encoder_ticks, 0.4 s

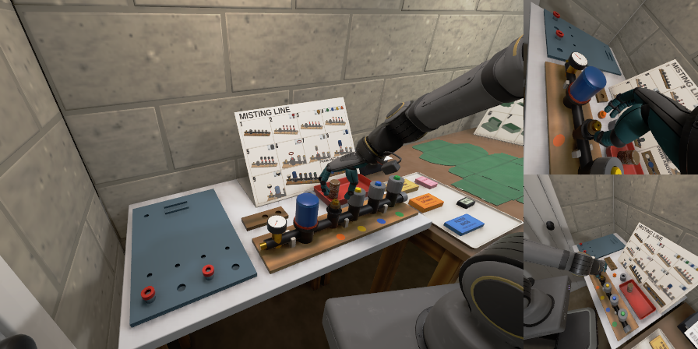R joints -20 -7 -19 133 45 40 -87, 385 93 947, 1 0 -100, 57 82 0, 36, tips 12 15 105, 20 63 106, 5 64 105. Torso joints 505. Camera -81 320 1283, 86 -8 -50, -11 -99 -3
1824,1966,1828,3559,2564,2506,1053,36,12,15,105,20,63,106,5,64,105,505

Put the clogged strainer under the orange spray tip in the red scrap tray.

1822,1984,1820,3574,2598,2491,1010,36,13,15,105,20,62,105,5,64,105,505
